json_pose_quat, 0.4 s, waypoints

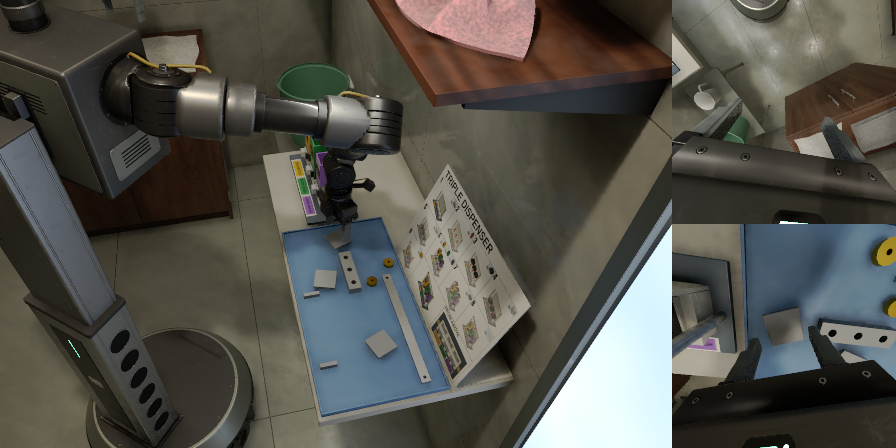R 384 -440 902, 0 0 -100, -48 -88 0, 66. L 540 329 1261, 0 0 -100, 0 100 0, 110. Camera -493 -888 1941, 62 32 -72, 47 -88 1
{"right": {"position": [0.384, -0.440, 0.902], "rotation": [0.001, -0.968, 0.249, 0.002], "gripper": 0.066}, "left": {"position": [0.540, 0.329, 1.261], "rotation": [0.000, 0.000, -1.000, 0.000], "gripper": 0.110}}

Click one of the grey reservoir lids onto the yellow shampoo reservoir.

{"right": {"position": [0.385, -0.444, 0.886], "rotation": [0.001, -0.968, 0.250, -0.001]}, "left": {"position": [0.541, 0.329, 1.261], "rotation": [0.000, 0.002, -1.000, 0.000]}}
